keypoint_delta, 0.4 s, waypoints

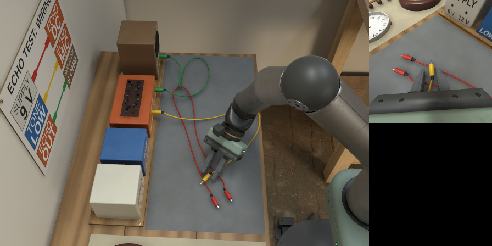R 49 988 544, -44 72 -53, -76 1 64, 25. Camera 1013, -2 81 59, 100 3 0

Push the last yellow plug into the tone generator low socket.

R495509496501499500501499500
